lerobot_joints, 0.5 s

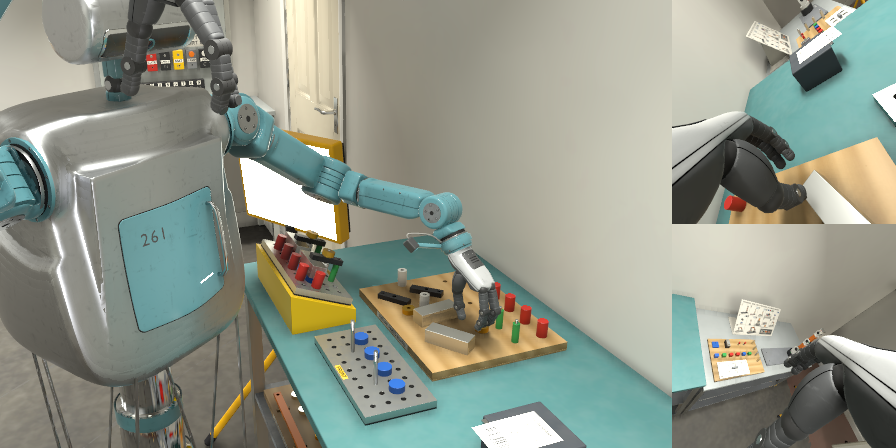R joints 126 40 -61 77 81 -115 34, 452 -281 661, 0 0 -100, 100 0 0, 96, tips 15 -12 123, 21 106 124, 4 106 125. L joints 12 54 -11 90 62 -54 -11, 470 427 96, 0 -1 -100, -96 27 0, 31, tips 15 -24 125, 24 -70 126, 6 -70 125. Torso joints 441. Base. Camera 896 -704 767, -51 78 -37, 84 54 -2
{"right_j1.pos": 125.8, "right_j2.pos": 40.0, "right_j3.pos": -61.2, "right_j4.pos": 76.9, "right_j5.pos": 80.6, "right_j6.pos": -114.9, "right_j7.pos": 34.1, "right_grip.pos": 100, "right_thumb_x.pos": 15.0, "right_thumb_y.pos": -12.0, "right_thumb_z.pos": 123.1, "right_index_x.pos": 21.2, "right_index_y.pos": 105.6, "right_index_z.pos": 124.3, "right_middle_x.pos": 4.0, "right_middle_y.pos": 106.3, "right_middle_z.pos": 125.3, "left_j1.pos": 12.2, "left_j2.pos": 53.7, "left_j3.pos": -11.4, "left_j4.pos": 89.8, "left_j5.pos": 61.7, "left_j6.pos": -53.9, "left_j7.pos": -11.5, "left_grip.pos": 32, "left_thumb_x.pos": 15.0, "left_thumb_y.pos": -23.8, "left_thumb_z.pos": 124.7, "left_index_x.pos": 23.6, "left_index_y.pos": -70.1, "left_index_z.pos": 125.9, "left_middle_x.pos": 6.4, "left_middle_y.pos": -69.7, "left_middle_z.pos": 125.2, "t1.pos": 441.4, "forward.pos": 0.0, "left.pos": 0.0, "turn_left.pos": 0.0}

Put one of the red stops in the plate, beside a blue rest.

{"right_j1.pos": 125.8, "right_j2.pos": 40.0, "right_j3.pos": -61.2, "right_j4.pos": 76.9, "right_j5.pos": 80.6, "right_j6.pos": -114.9, "right_j7.pos": 34.1, "right_grip.pos": 100, "right_thumb_x.pos": 15.0, "right_thumb_y.pos": -12.0, "right_thumb_z.pos": 123.1, "right_index_x.pos": 21.2, "right_index_y.pos": 105.6, "right_index_z.pos": 124.3, "right_middle_x.pos": 4.0, "right_middle_y.pos": 106.3, "right_middle_z.pos": 125.3, "left_j1.pos": 22.1, "left_j2.pos": 52.0, "left_j3.pos": -10.1, "left_j4.pos": 72.8, "left_j5.pos": 53.1, "left_j6.pos": -53.8, "left_j7.pos": -1.8, "left_grip.pos": 33, "left_thumb_x.pos": 14.8, "left_thumb_y.pos": -23.9, "left_thumb_z.pos": 124.7, "left_index_x.pos": 23.5, "left_index_y.pos": -70.1, "left_index_z.pos": 125.8, "left_middle_x.pos": 6.5, "left_middle_y.pos": -70.2, "left_middle_z.pos": 125.2, "t1.pos": 441.4, "forward.pos": 0.1, "left.pos": 0.0, "turn_left.pos": 0.0}
